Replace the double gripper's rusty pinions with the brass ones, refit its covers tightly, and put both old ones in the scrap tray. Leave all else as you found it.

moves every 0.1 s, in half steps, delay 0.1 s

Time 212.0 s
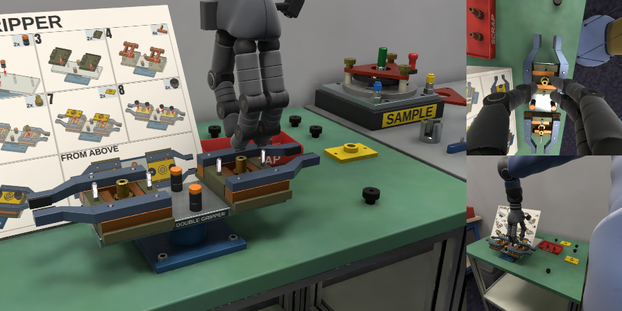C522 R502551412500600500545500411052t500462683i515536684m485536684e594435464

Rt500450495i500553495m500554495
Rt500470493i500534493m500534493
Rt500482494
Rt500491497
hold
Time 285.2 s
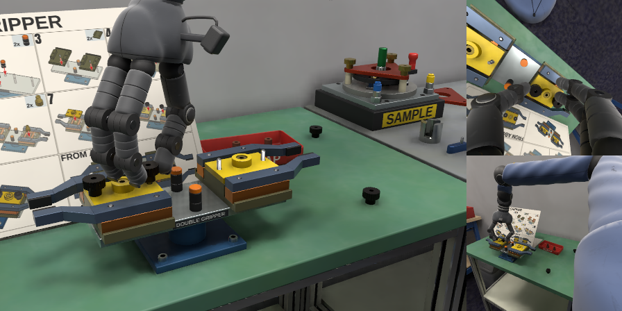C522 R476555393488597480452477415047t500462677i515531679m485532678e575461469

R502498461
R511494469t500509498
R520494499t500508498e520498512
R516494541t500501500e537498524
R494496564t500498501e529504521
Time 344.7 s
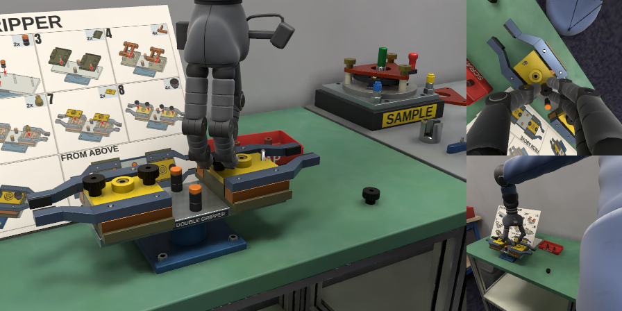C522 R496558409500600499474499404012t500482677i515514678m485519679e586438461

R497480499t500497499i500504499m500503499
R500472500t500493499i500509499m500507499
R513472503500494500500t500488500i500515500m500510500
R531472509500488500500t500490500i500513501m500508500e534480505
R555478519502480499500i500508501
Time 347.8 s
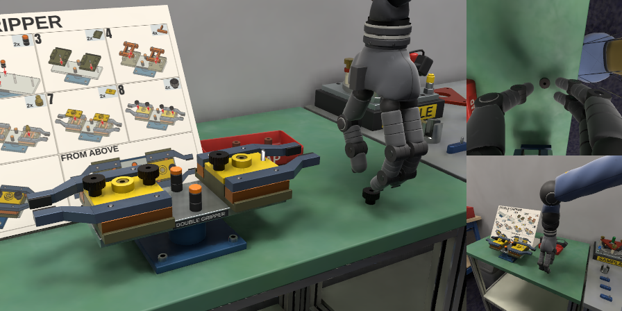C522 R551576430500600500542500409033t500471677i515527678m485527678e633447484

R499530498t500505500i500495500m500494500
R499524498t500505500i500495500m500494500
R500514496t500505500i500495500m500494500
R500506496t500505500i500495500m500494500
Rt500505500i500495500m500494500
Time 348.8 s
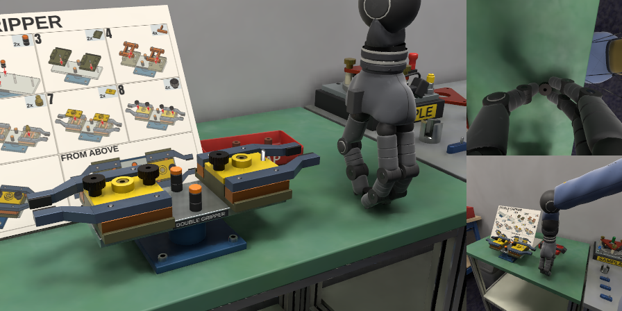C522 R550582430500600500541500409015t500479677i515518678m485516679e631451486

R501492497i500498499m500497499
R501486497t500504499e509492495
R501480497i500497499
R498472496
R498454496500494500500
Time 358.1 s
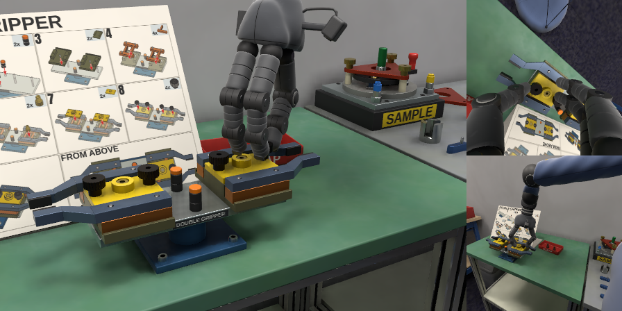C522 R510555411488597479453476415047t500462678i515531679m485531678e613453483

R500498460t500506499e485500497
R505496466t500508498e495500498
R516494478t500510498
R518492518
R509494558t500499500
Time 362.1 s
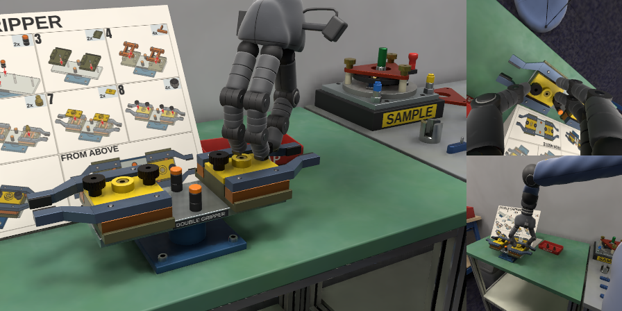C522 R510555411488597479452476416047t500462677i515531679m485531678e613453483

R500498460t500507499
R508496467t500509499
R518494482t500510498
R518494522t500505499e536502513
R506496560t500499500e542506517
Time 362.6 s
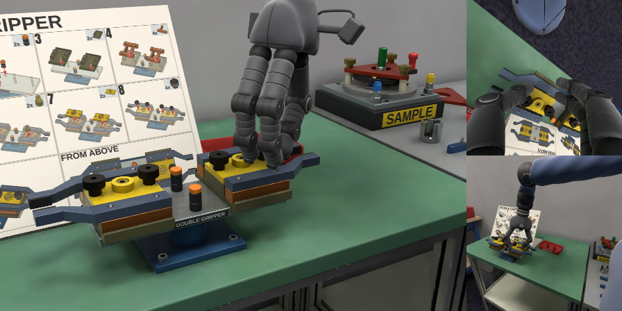C522 R513555405488597479452476416039t500470676i515531679m485531678e612453482

R472496564e514510511
R441500543t500497500e473508496
R427500502t500498500e442500483
R434498467e435498477
R471500461e462500488
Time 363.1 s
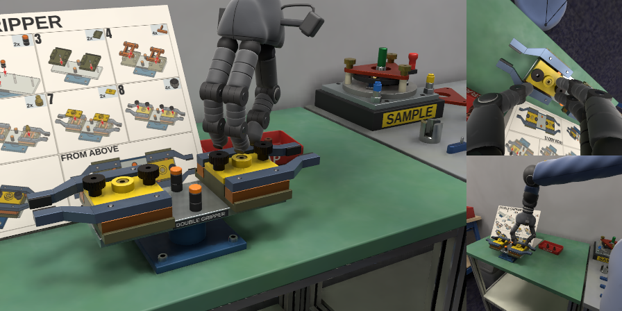C522 R500555414489597478452476416042t500467676i515531679m485531678e606453480

R510502475
R529500496
R532500510
R535500507
R539498493
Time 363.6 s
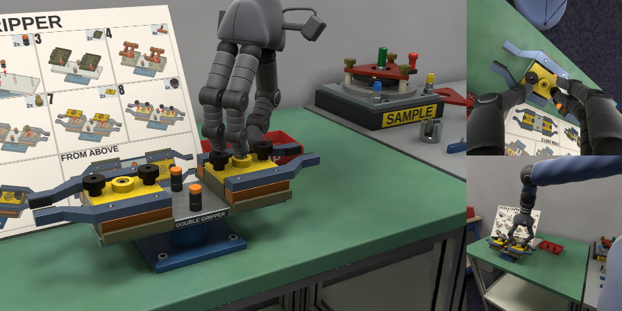C522 R505556414488597479453476415043t500465677i515531679m485531678e610454482

R534496478
R524498468t500504500
R510500461e494498496
R501498459t500507499
R508494467t500509499
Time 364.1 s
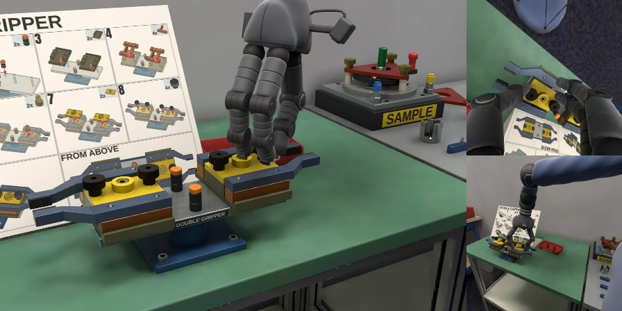C522 R511555407488597479452476416047t500461678i515531679m485531678e611453482

R516492483t500510498
R519494524t500505499
R508496559t500499500
R473498561e511508508
R439500543t500497500e472502494
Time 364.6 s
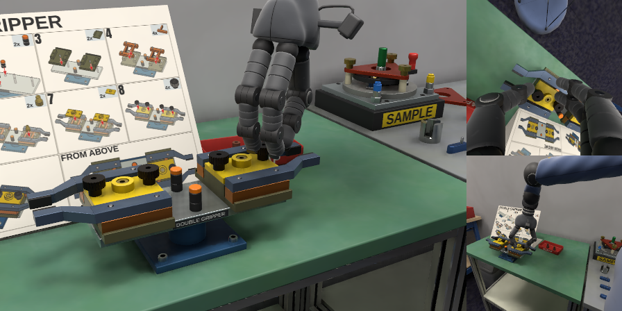C522 R513555413488597479452475416039t500470676i515531679m485531678e616454484

R424500501t500498500e442500483
R434500468e435500479
R471500461
R509502473
R529500496
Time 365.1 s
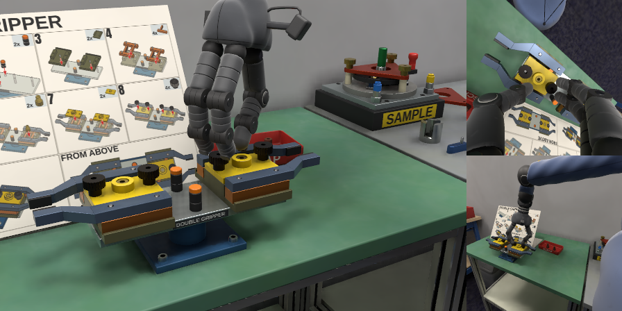C522 R500555411489597479452476416042t500467676i515531679m485531678e605453480

R533498512
R535498507
R538498492
R531498477
R525498469t500504500e508498503
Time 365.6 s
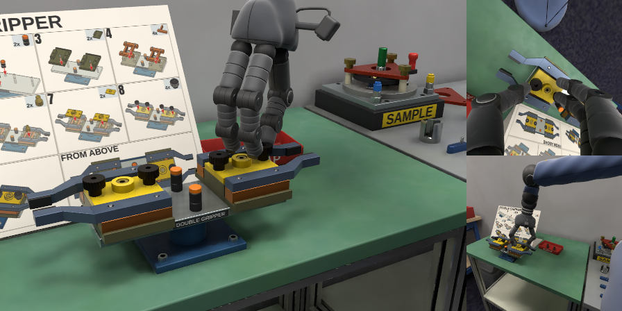C522 R509555412488597479452476415047t500462677i515531679m485531678e612454483

R510500461t500506499e494496496
R501498459t500507499
R508496467t500509499
R516492478t500510499
R516494487t500504499
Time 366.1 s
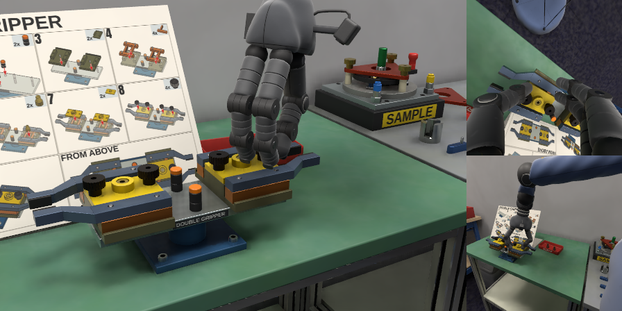C522 R512555405488597479452476416040t500469677i515531679m485531678e611453482

Rt500499500
Rt500497500
hold
R499498503t500498500
R503498532
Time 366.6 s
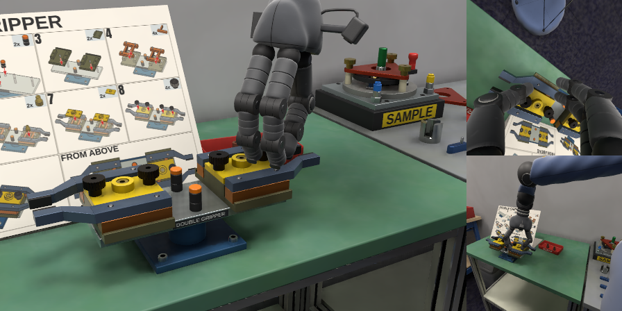C522 R513555405488597479452476416041t500468676i515531679m485531678e612453482

R500498561
R471498562e511508508
R440500542e471500492
R427500502e442498483
R434498468e435500479
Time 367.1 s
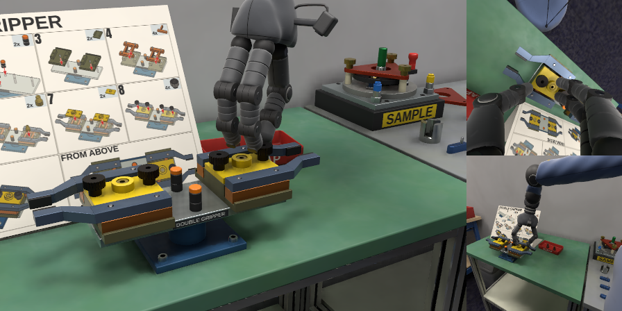C522 R503555416489597478452475416042t500467676i515531679m485531678e610454482

R469500462e462502488
R509502473501500502500e498504501
R529500496
R532498510
R535500507
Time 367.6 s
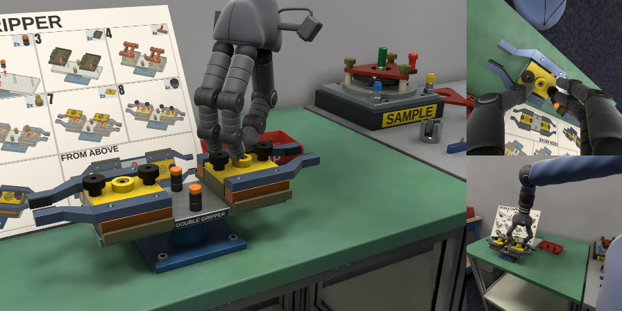C522 R503556413488597479453475415041t500467676i515531679m485531678e609454482

R538498492
R532498479
R524498468t500504500
R510498461t500506500
R501498459
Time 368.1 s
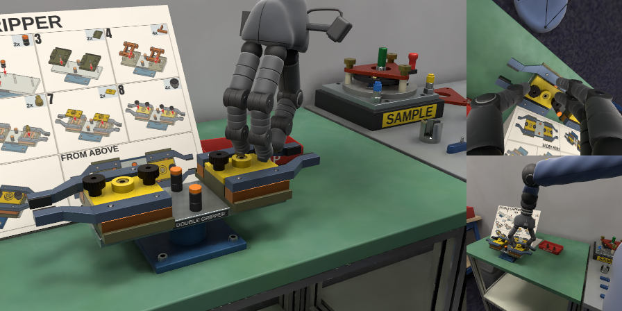C522 R510555409488597479452476416048t500461678i515531679m485531678e612454483

R507496465t500509499e496496497
R518494482t500510498
R518494522
R506496560t500499500
R472498564
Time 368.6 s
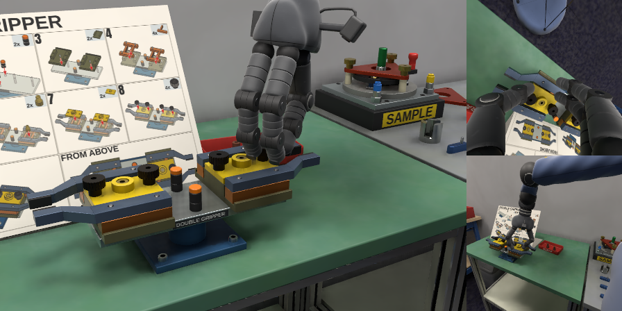C522 R513555409488597479452476416038t500470676i515531679m485531678e614453483

R440500542e471504492
R426500500t500498500e440496479
R434498467e435496477
R471500461
R510502475
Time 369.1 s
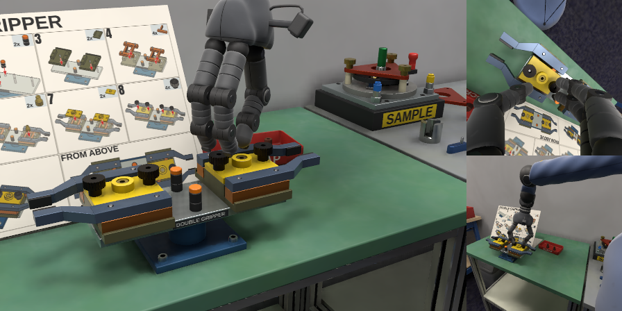C522 R499555412489597479452476416042t500467677i515531679m485531678e605454480

R529500496
R532498510
R535500507
R538498492
R532498479
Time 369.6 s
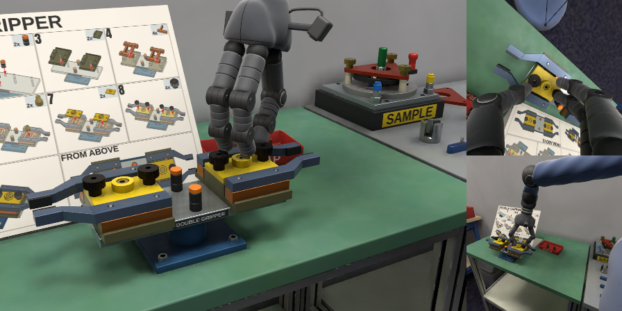C522 R506556414488597479453475415045t500464677i515531679m485531678e610454483

R523498470e507498501
R510498461t500506499
R501498459t500508499
R507496465t500510499
R518494482t500511498
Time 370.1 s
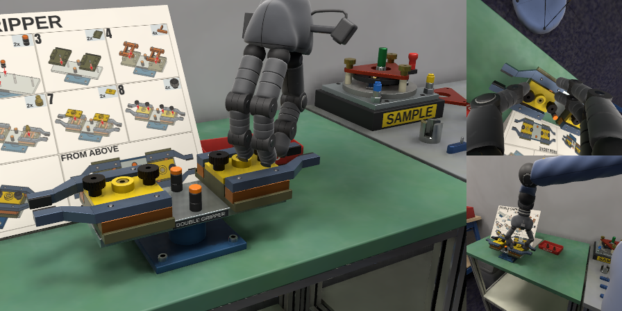C522 R511555406488597479452476416043t500466677i515531679m485531678e611453482

R518494522
R506496560t500499500
R472498564t500496501e510508506
R440500542e471500492
R426500500e441498481
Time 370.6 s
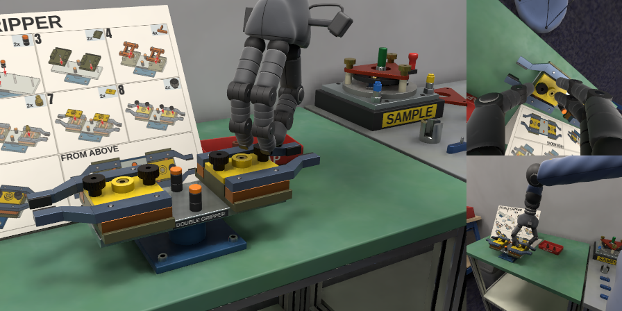C522 R507555417488597478452475416041t500468677i515531679m485531678e613454484

R434498467e435500477
R471500461e462502488
R510500475
R530500498
R533500512
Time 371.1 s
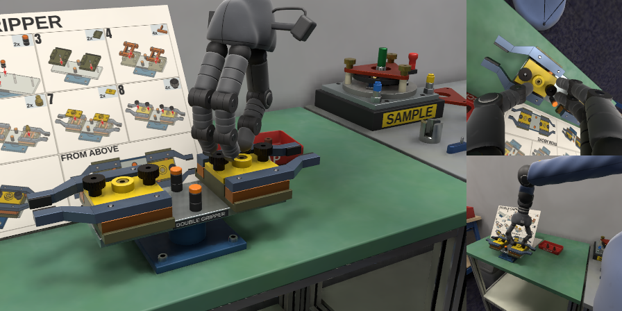C522 R502555412488597479452476416040t500468677i515531679m485531678e607454481

R536500509
R540498495t500498500
R536498479
R526498467t500502499e507498501
R509498460t500504499
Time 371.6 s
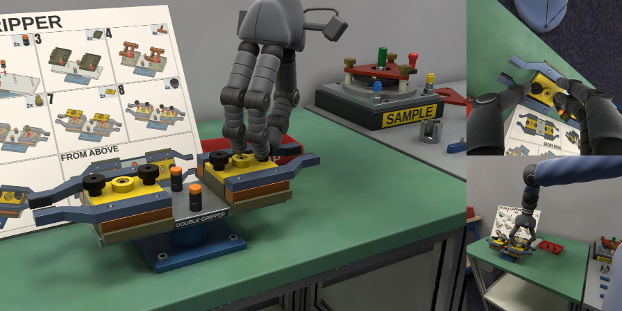C522 R510555411488597479452476416046t500462677i515531678m485531678e613454483

R497498459t500506499
R506496468t500507499
R516494483t500510499
R518494522t500506499
R509496558t500501500
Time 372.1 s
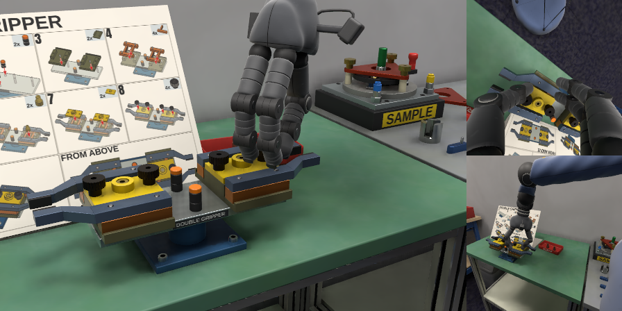C522 R513555407488597479452476416039t500469676i515531679m485531678e614454483

R492498558t500498500e523508511
R475500535502492499500e495498498
R474502511505462497500e463482481
R486502498512428496500e447466466
R495498494514412497500e444454457
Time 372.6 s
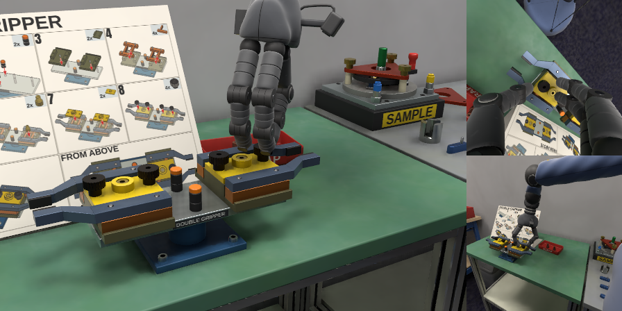C522 R509556416495598480478479405041t500468676i515531679m485531678e610450481

R497498495513410500500e449450452
R498496496514410502500
R498496496513416503500
R499498494507446501500
hold
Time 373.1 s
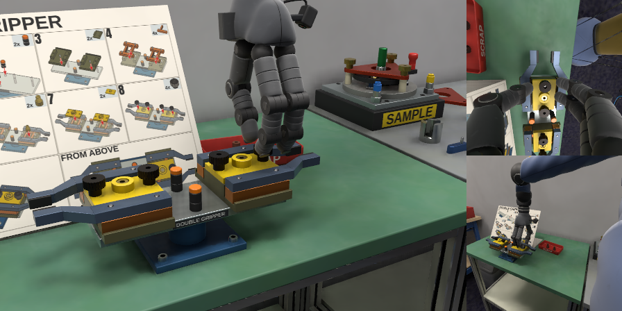C522 R509556416505599491548489413041t500468676i515531679m485531678e600439470

hold
hold
R500498496504462503500t500503500i500495499m500496500e494480483
R499498494507424505500t500504500i500494499
R498500492505412506500t500504500m500496500
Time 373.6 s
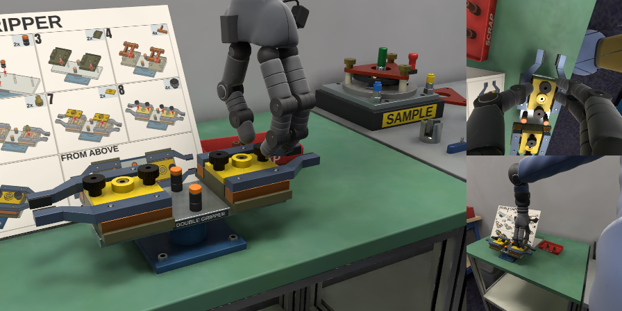C522 R509556416505600495571493430036t500470676i515528678m485529678e598435466

R500504496504416507500t500504500i500495500m500496500e499478480
R502506499505448509500t500504500i500496500m500496500
R501506497505482509500t500504500i500496500m500496500
R500504496t500504500i500496500m500496500
R498500496t500504500i500496500m500496500
